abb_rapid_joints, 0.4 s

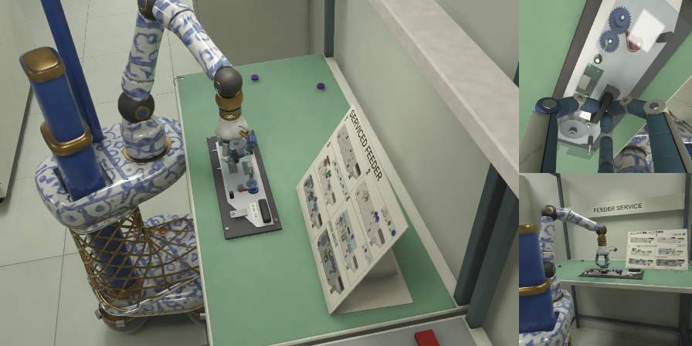R joints 4 18 -72 114 16 62 121, 199 -342 51, -5 0 -100, -91 41 4, 10, tips 0 -18 132, 9 6 132, -8 6 131. Torso joints 406. Base. Camera -354 -1441 1093, 37 64 -67, 83 -55 -7
MoveAbsJ [3.9,17.9,-72.3,113.8,16.4,62.4,120.6], vmax, fine, tool0;
g_MoveTo 10.0;
Set_thumb [0.0,-17.7,132.2];
Set_index [8.7,6.1,131.9];
Set_middle [-8.5,6.4,131.1];
Set_torso [405.9];
Set_base [0.0,0.0,0.0];

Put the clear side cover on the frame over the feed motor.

MoveAbsJ [4.8,18.6,-71.5,114.7,17.3,61.1,119.8], vmax, fine, tool0;
g_MoveTo 0.0;
Set_thumb [0.0,-12.3,129.3];
Set_index [8.2,1.4,130.4];
Set_middle [-8.3,2.4,129.8];
Set_base [-0.1,-0.1,0.0];
